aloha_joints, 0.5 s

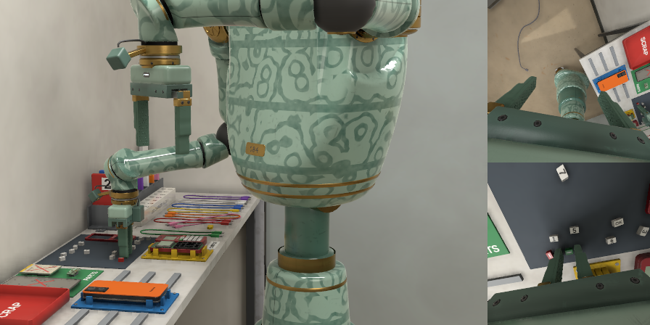R joints -18 13 19 99 49 -101 62, 225 -408 18, 0 0 -100, -73 -69 0, 21. L joints 90 34 -89 102 124 -109 103, 441 135 360, 0 0 -100, 0 -100 0, 110. Torso joints 500. Base. Camera 1001 1070 503, -60 -78 -16, -79 61 0
[1.567, 0.589, -1.560, 1.775, 2.157, -1.908, 1.801, 1.00, -0.315, 0.226, 0.328, 1.723, 0.858, -1.754, 1.075, 0.19, 0.500, 0.000, 0.000, 0.000]

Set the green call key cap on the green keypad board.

[1.567, 0.589, -1.560, 1.775, 2.157, -1.908, 1.801, 1.00, -0.318, 0.226, 0.331, 1.730, 0.862, -1.760, 1.077, 0.08, 0.500, 0.000, 0.000, 0.000]
